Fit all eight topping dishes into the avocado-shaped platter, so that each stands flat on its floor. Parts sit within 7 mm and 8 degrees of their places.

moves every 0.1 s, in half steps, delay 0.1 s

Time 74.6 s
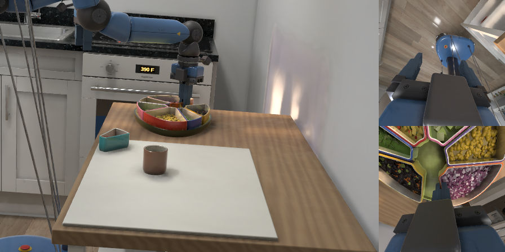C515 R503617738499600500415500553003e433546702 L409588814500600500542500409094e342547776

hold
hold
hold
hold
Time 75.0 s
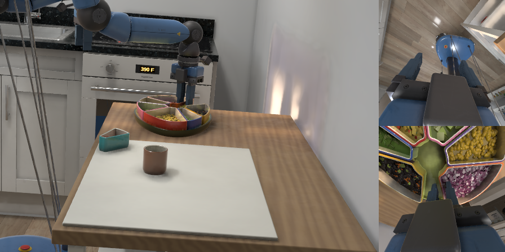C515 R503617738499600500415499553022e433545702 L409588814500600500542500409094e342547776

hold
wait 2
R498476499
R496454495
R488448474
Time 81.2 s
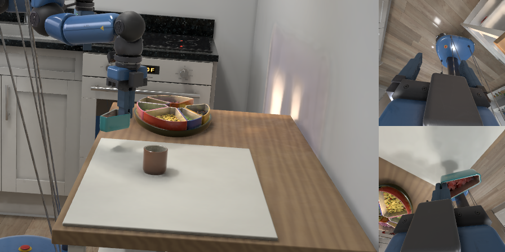C515 R464604641500600500427500431004e403550693 L409588814500600500542500409094e342547776

R522500543500504500500
R532498561500504500500
R540498575500504500500
R547500587500504500500
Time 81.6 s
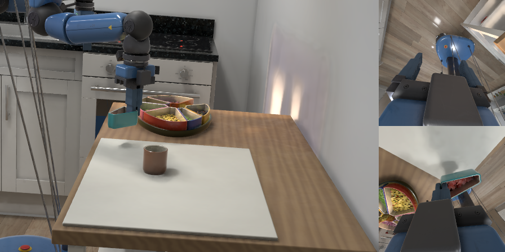C515 R469604652500600499425500433004e401550693 L409588814500600500542500409094e342547776

R548500592501506498500
R549500593501506498500
R551500594502506501500
R551498594502506501500
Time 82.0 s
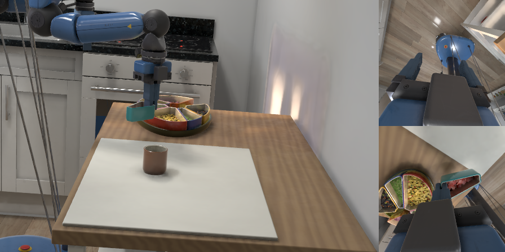C515 R480604672500600499423499437004e401550691 L409588814500600500542500409094e342547776

R550498596
R551500594501504498500
R551500594501506498500
R551498594501506498500
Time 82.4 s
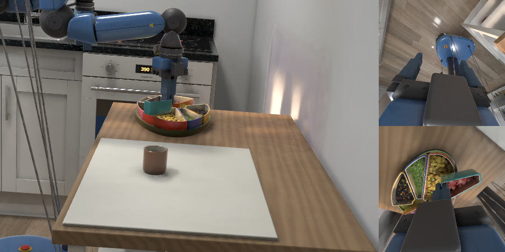C515 R491604693500600499420499440004e410550689 L409588814500600500542500409094e342547776

R551498594503506499500
R551498594502506501500
R551498594500504500500
R551498594501504498500
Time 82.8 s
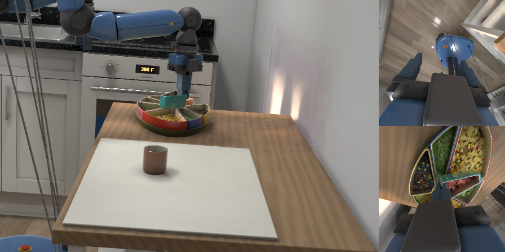C515 R502604714500600499418499443004e423549693 L409588814500600500542500409094e342547776

R549498593501506498500
R547498587500506500500
R541500576500506500500
R533500559
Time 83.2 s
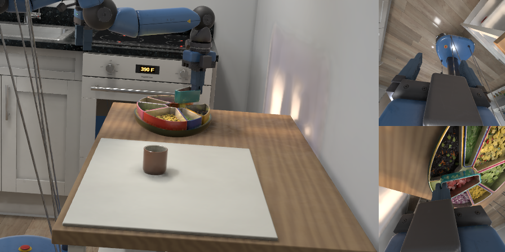C515 R512604734500600499415500447004e437544702 L409588814500600500542500409094e342547776

R522500543503504499500
R513502525
R507502512
R502500504
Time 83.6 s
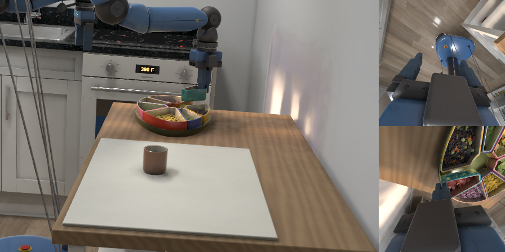C515 R517605742500600500414500449004e445540707 L409588815500600500542500409094e342547776

R501498503
hold
R500500500
hold
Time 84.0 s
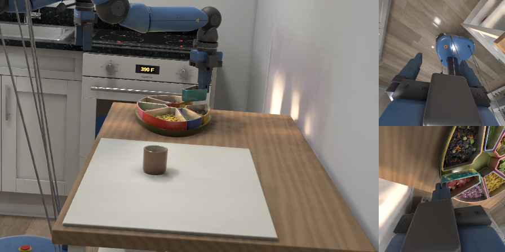C515 R517605743500600500414501449004e445540708 L409588814500600500542500409094e342547776

hold
hold
R500512500
R500526500499500502500
R498530499
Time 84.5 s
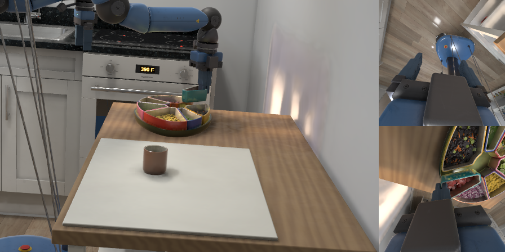C515 R517607743500600500414500449004e446540708 L409588814500600500542500409094e342547776

R495528497
R495524497
R497520498
R502516501
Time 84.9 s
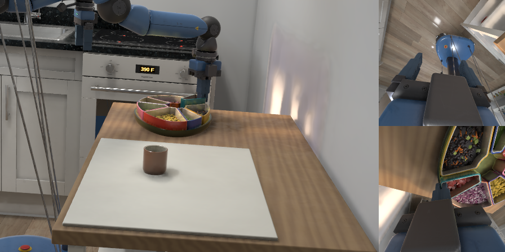C515 R517613742500600500414500449004e446539708 L409588814500600500542500409094e342547776

R502516501
R502510501
R500506500
hold
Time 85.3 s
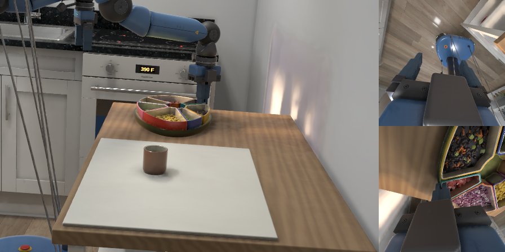C515 R517617743500600500414500449004e447538709 L409588814500600500542500409094e342547776

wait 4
R498500499
hold
hold
R498500499500500500518
hold
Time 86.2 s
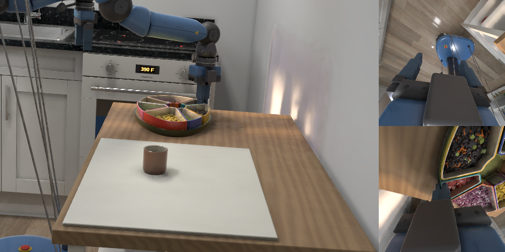C515 R517617743500600500414500449004e447539709 L409588814500600500542500409094e342547776

hold
hold
R500500500
hold
hold
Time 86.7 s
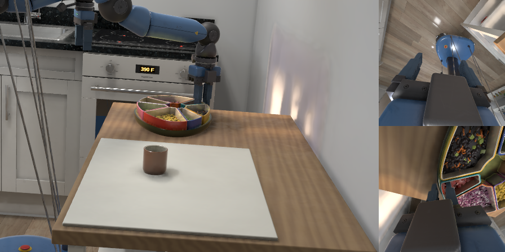C515 R517617742500600500414500449022e447539709 L409588814500600500542500409094e342547776

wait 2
R500476500
R499452497
R495442478
R490442453500500500540
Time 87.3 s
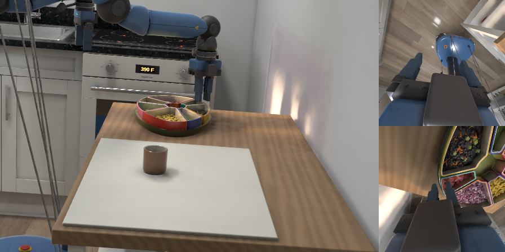C515 R517610742500600500414500448022e446539708 L409588814500600500542500409094e342547776

R482456424500500500540
R479474403500500500540
R479490396499500502540
R479498396499500502540
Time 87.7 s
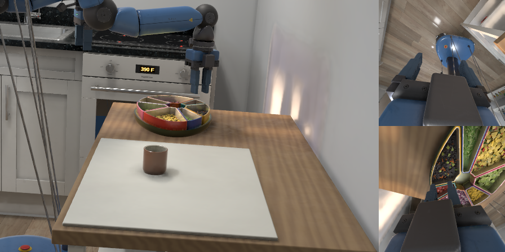C515 R513602724500600500414501449036e438544700 L409588814500600500542500409094e342547776

R477500395498500499533
R477500395
R479500396499500502500
R479500396
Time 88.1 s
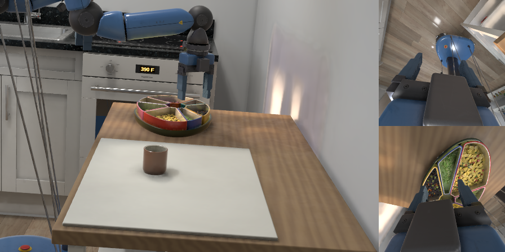C515 R508602701501600500414501448076e429547692 L409588814500600500542500409094e342547775

R479500396
R476502397
R479500396
R479500396
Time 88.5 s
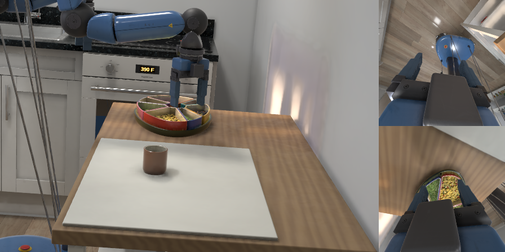C515 R503602678500600500414500448076e424549688 L409588814500600500542500409094e342547776

R479500396
R479500396
R479500396
R479500396
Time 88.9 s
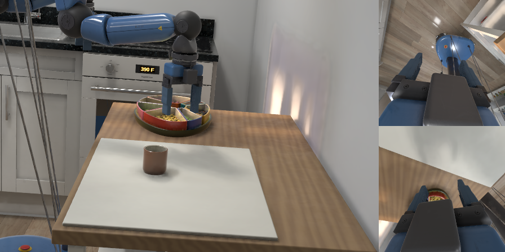C515 R498602655500600500414500448076e424549683 L409588814500600500542500409094e342547776

R479500396
R479498396498498499500
R479500396
R480500394
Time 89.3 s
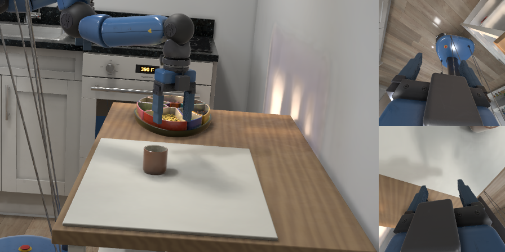C515 R493602632500600500415500448076e426547677 L409588814500600500542500409094e342547775

R479498396
R478498398
R479500406
R483500415
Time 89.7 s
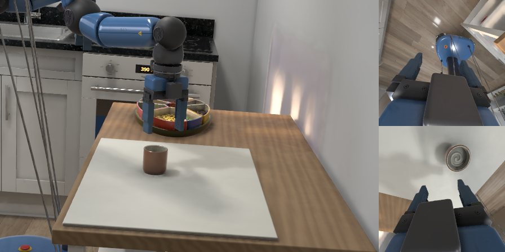C515 R489602609500600500415500448076e431544666 L409588814500600500542500409094e342547775

R487498435
R490498453
R492498471
R497498486
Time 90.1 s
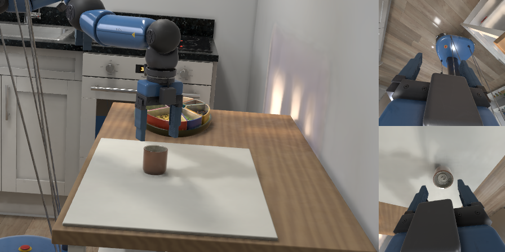C515 R486602596500600500415500448076e434540657 L409588814500600500542500409094e342547775

R499500494
R499500497
hold
hold
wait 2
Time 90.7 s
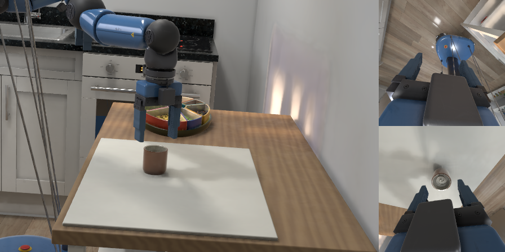C515 R486602594500600500415500448076e434539656 L409588814500600500542500409094e342547776

hold
R502498501
hold
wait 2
R502516501
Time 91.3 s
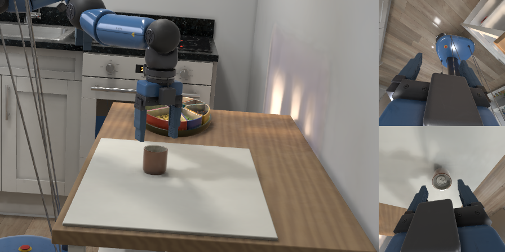C515 R486602595500600500415500448076e435539656 L409588814500600500542500409094e342547776

R503532499
R501538498
R500534500500500500487
R499524502
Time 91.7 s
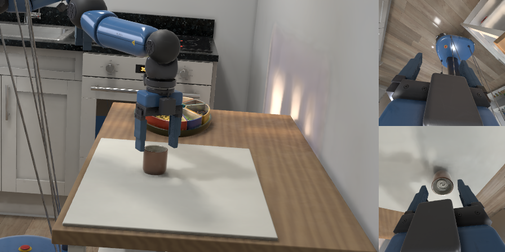C515 R486609594500600500415500448076e435539655 L409588814500600500542500409094e342547776

R500512500
R500504500
hold
hold
R500500500500500500460
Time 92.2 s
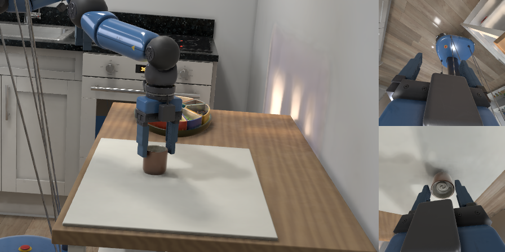C515 R486611594500600500415500448063e436539655 L409588814500600500542500409094e342547776

R500500500500500500460
R500500500500500500490
R500500500500500500490
R500500500500500500490
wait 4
R500486500
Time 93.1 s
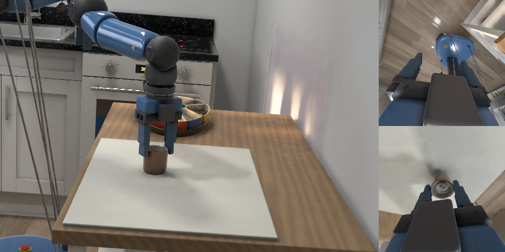C515 R486611594500600500415500448056e436539655 L409588814500600500542500409094e342547776

R500468500
R500450500
R499442502
R499454502
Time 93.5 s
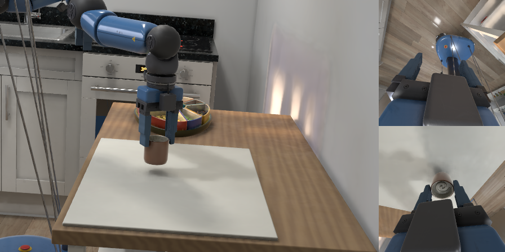C515 R486603594500600500415500448056e435539656 L409588814500600500542500409094e342547776

R500474500
R500488500
hold
hold
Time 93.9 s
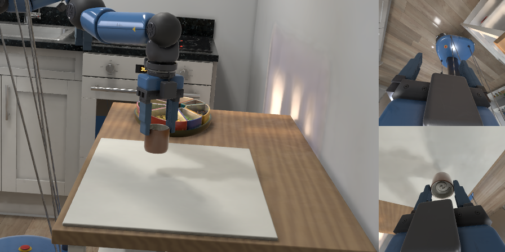C515 R486598595500600500415500448056e435539656 L409588814500600500542500409094e342547776

R500498522
R503498547
R506500573
R508498588
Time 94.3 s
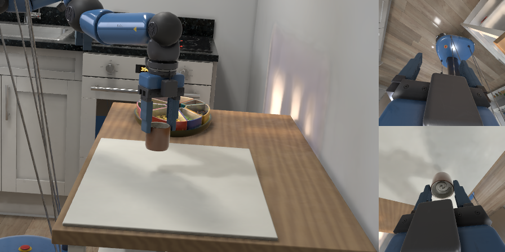C515 R487598599500600500415500448056e433541659 L409588814500600500542500409094e342547776

R506498601
R508500607
R509500608
R509500608
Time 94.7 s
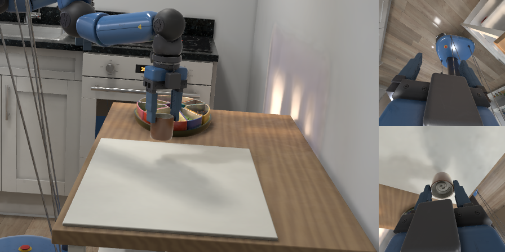C515 R489598624500600499415500448056e427546672 L409588814500600500542500409094e342547776

R508500607
R508500607
R509498608
R509498608
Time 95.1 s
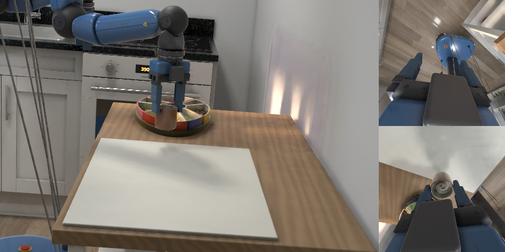C515 R490598648500600499415500448056e420549682 L409588814500600500542500409094e342547776

R509500608
R509500608
R509500608
R509500608
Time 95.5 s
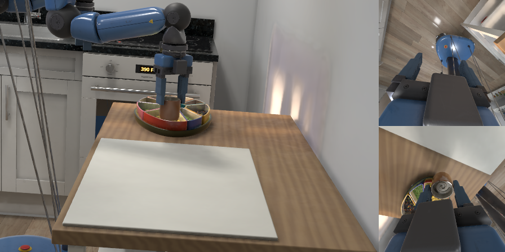C515 R492598672500600499415500448056e415550687 L409588814500600500542500409094e342547776

R511500609
R511498609
R511498609
R510500606
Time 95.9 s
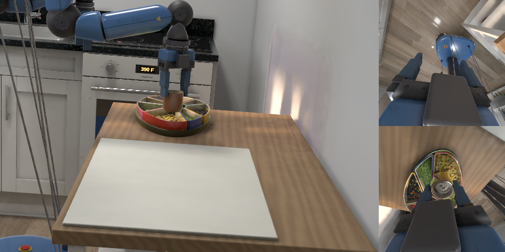C515 R494598696500600499415500448056e415550689 L409588814500600500542500409094e342547776

R509500601
R508500588
R508500569
R505502551
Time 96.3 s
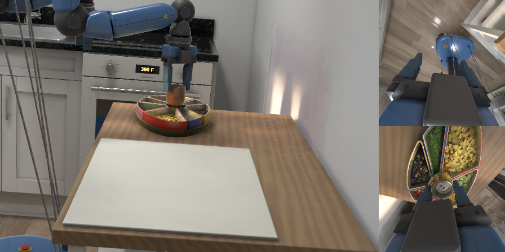C515 R496599716500600499415500448056e419549693 L409588814500600500542500409094e342547776

R506502532
R502504515
R501502506
hold
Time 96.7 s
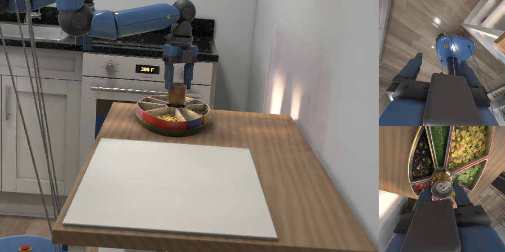C515 R496600722500600500415500448056e422549695 L409588814500600500542500409094e342547776

hold
R500498500
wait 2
R499502502
R499506502
R499516502
R500526500
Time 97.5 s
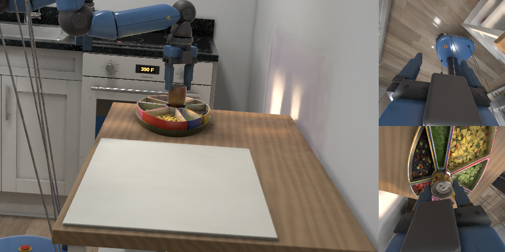C515 R496601723500600500415500448056e422549695 L409588814500600500542500409094e342547776

R500534500
R500538500
R500532500
R500520500
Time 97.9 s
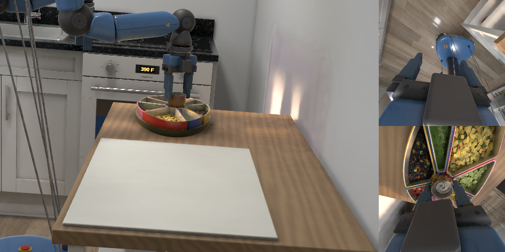C515 R497608723500600500415500448056e422549695 L409588814500600500542500409094e342547776

R500510500
R498506499
hold
hold
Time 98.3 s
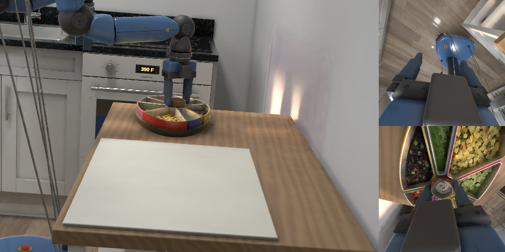C515 R497611723500600500415500448056e422549695 L409588814500600500542500409094e342547776

hold
hold
hold
R498500499
hold
hold
R498500499500500500515
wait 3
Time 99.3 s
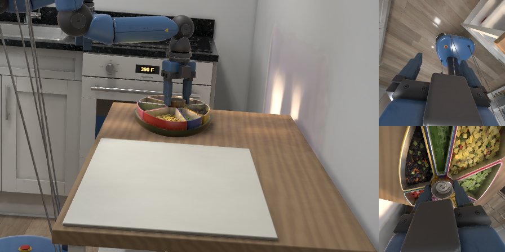C515 R496611723501600500415501448059e421549694 L409588814500600500542500409094e342547776

R500500500
hold
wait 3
R500476500
R499452497
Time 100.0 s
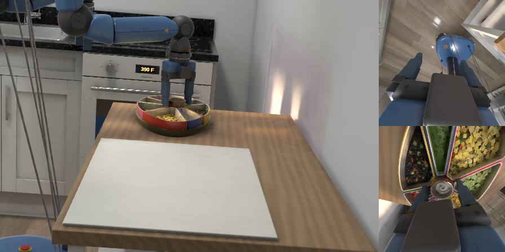C515 R496612723501600500415500448071e421549695 L409588814500600500542500409094e342547776

R500434486
R500428467500500500524
R499438438
R500458415
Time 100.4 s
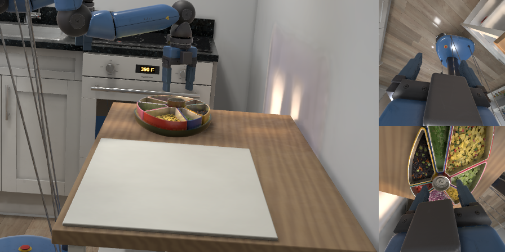C515 R496598719501600500415501448071e421549694 L409588815500600500542500409094e342547776

R501478398
R501492394
R500498393
R501500394
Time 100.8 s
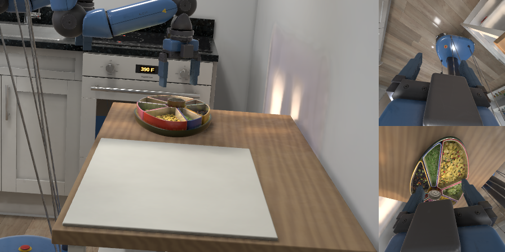C515 R497592698501600501415501448094e418550690 L409588814500600500542500409094e342547776

R501502394
R501500394
R502500401499500502500
R501502410
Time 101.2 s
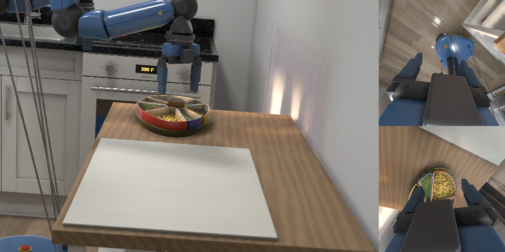C515 R497592675501600501415501448094e419550687 L409588814500600500542500409094e342547775

R500502429
R501500451
R501500469
R502498482
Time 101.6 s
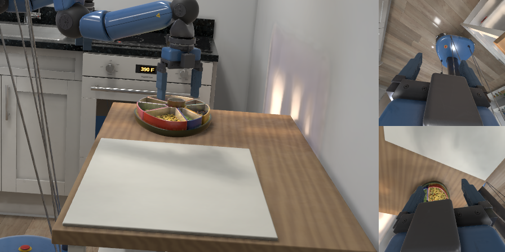C515 R497592659500600501415500448094e422549684 L409588814500600500542500409094e342547776

R500498493
hold
hold
hold
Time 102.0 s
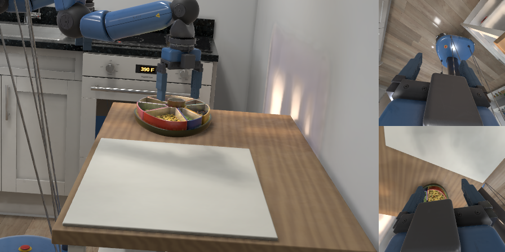C515 R497592657500600500415500448094e423549683 L409588814500600500542500409094e342547776

R500500500
hold
hold
hold
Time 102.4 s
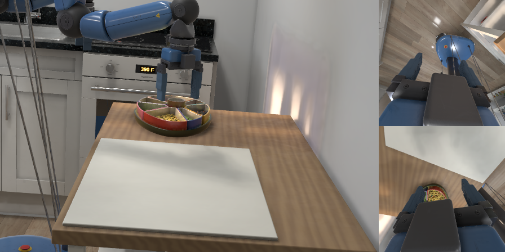C515 R497592657500600500415500448094e423549683 L409588814500600500542500409094e342547776

hold
hold
hold
hold
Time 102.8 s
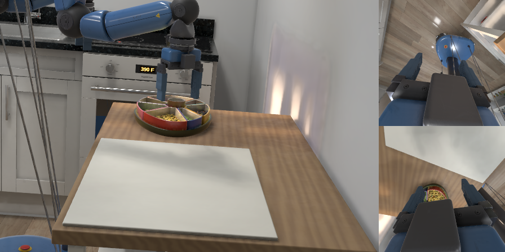C515 R497592657500600500415500448094e423549683 L409588814500600500542500409094e342547776

done
